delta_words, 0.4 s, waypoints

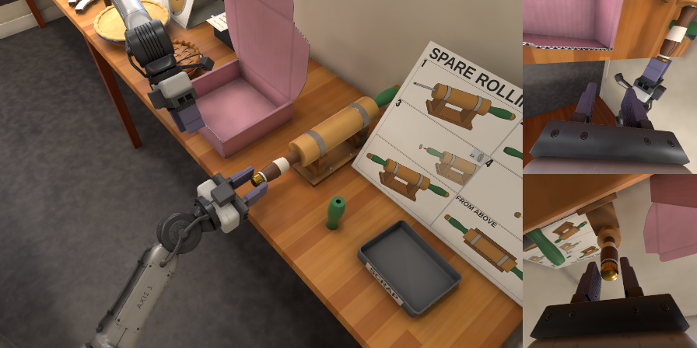R -25 599 429, 78 0 62, -62 -17 77, 33. L -160 562 555, 36 82 -45, 52 -57 -63, 42. Base. Camera 683, -2 80 60, 100 2 0

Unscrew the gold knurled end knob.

R right 0 tipaway 40 tipleft 32 L right 0
